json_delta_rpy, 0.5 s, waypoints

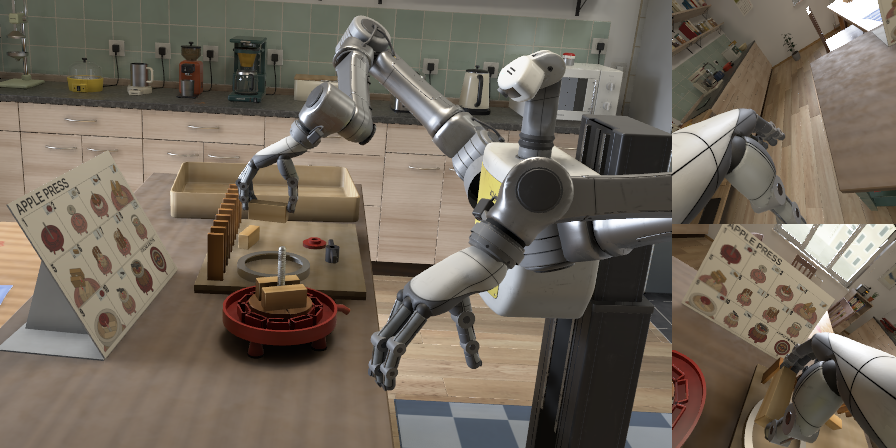R 554 -86 200, 0 1 -100, 97 -23 0, 73, tips 11 7 134, 25 96 135, 6 96 135, -11 90 131. L 343 575 212, 0 0 -100, -94 -34 0, 104, tips 9 10 133, 25 -112 135, 6 -113 135, -11 -113 131. Camera 507 1340 625, -6 -95 -31, -100 4 6

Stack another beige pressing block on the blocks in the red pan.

{"right": {"position": {"x": 3.0, "y": 122.1, "z": 35.7}, "rotation": {"roll": -0.3, "pitch": 0.0, "yaw": -34.7}, "grip": 0.56, "thumb": {"thumb_x": -0.5, "thumb_y": 24.0, "thumb_z": -2.0}, "index": {"index_x": -0.6, "index_y": -14.8, "index_z": -0.1}, "middle": {"middle_x": -0.2, "middle_y": -8.7, "middle_z": -0.5}, "ring": {"ring_x": 0.0, "ring_y": 0.4, "ring_z": 0.0}}, "left": {"position": {"x": -0.1, "y": 0.9, "z": -0.5}, "rotation": {"roll": -0.1, "pitch": 0.0, "yaw": 0.0}}}
